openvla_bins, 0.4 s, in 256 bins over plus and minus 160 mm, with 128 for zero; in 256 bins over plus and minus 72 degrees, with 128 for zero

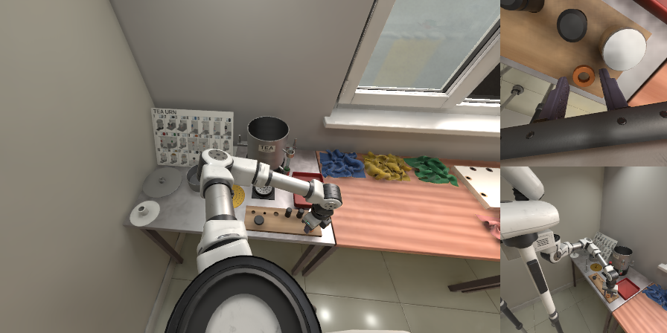R 246 243 727, 0 67 74, 82 -42 39, 42. Base. Camera 743, 0 -67 -74

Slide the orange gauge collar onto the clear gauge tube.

128 131 133 129 128 128 89 128 128 128
